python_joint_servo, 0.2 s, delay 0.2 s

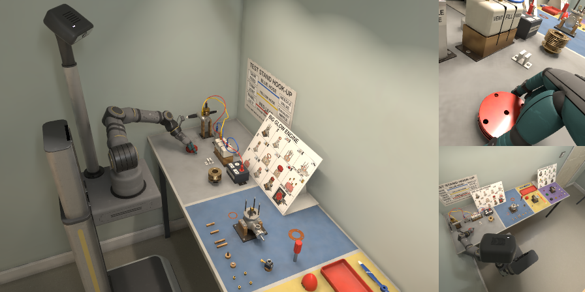R joints -94 78 -64 84 25 57 129, 450 282 15, 42 7 -91, 17 -98 0, 52, tips 13 -6 104, 13 81 106, 5 37 60. Torso joints 575. Base. Camera -76 -1192 1108, 35 75 -57, 91 -41 2
arm.servo_j([-1.632, 1.358, -1.113, 1.466, 0.432, 0.994, 2.252])
arm.gripper.move(0.052)
arm.move_thumb(0.013, -0.006, 0.104)
arm.move_index(0.013, 0.081, 0.106)
arm.move_middle(0.005, 0.037, 0.060)
torso.move(0.575)
base.move(0.000, 0.000, 0.000)

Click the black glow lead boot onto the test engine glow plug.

arm.servo_j([-1.646, 1.321, -1.135, 1.485, 0.416, 1.008, 2.230])
arm.gripper.move(0.053)
arm.move_thumb(0.013, -0.005, 0.104)
arm.move_index(0.013, 0.084, 0.105)
arm.move_middle(0.005, 0.036, 0.062)
